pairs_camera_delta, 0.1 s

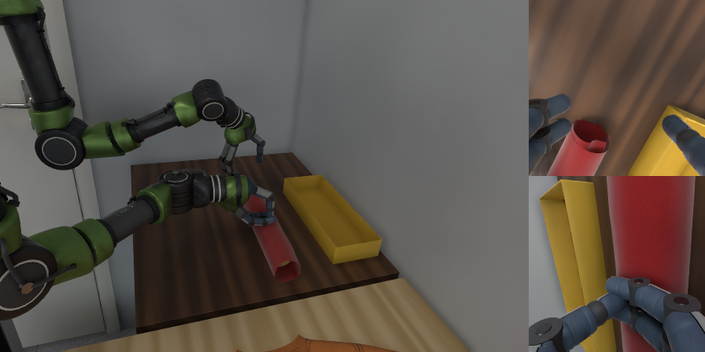R 13 96 883, 68 50 53, -67 72 18, 0, tips 0 0 140, 12 0 144, -12 -1 144. L -52 -29 1019, 9 80 60, 77 -44 46, 79, tips 0 49 146, 12 -48 147, -12 -47 147. Base. Camera 1379, 7 -87 -48

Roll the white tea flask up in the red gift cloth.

R: position x=+36 y=-3 z=+11 rotation rx=+1.5 ry=+2.6 rz=-4.6 thumb thumb_x=+0 thumb_y=+22 thumb_z=-15 index index_x=+0 index_y=-17 index_z=-11 middle middle_x=+0 middle_y=-19 middle_z=-12 | L: position x=+0 y=+0 z=+0 grip=+1 thumb thumb_x=+0 thumb_y=+0 thumb_z=+0 index index_x=+0 index_y=+0 index_z=+0 middle middle_x=+0 middle_y=+0 middle_z=+0 | base forward=+0 left=+0 turn_left=+0.0
